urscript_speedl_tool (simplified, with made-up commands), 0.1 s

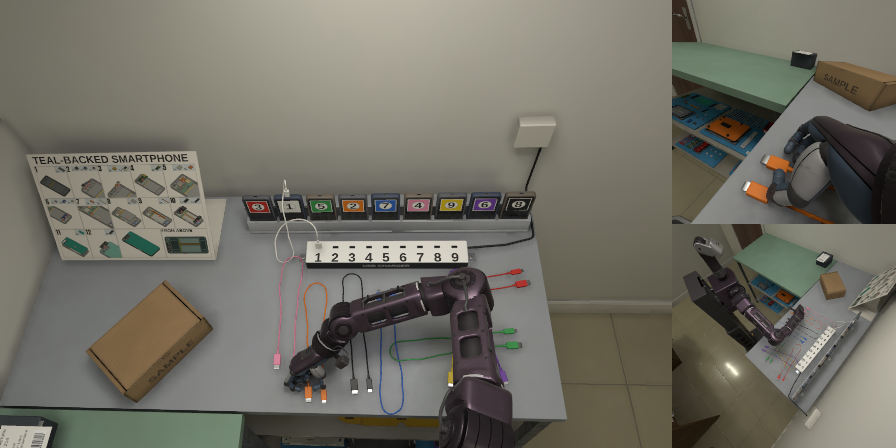R -165 1234 317, 2 84 -54, -100 0 -4, 13, tips 14 21 90, 14 57 91, 6 37 62, -8 34 56, -18 33 50. Base. Camera 1240, -7 85 52, 100 8 0

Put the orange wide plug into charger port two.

speedl(in_tool([0.003, 0.015, -0.005, -0.08, -0.05, 0.14]), a=5)
rq_move(213)
set_thumb([0.000, 0.000, 0.000])
set_index([0.000, 0.000, 0.000])
set_middle([0.000, 0.000, 0.000])
set_ring([0.000, 0.000, 0.000])
set_little([0.000, 0.000, 0.000])
set_base([0.000, 0.000, 0.00])
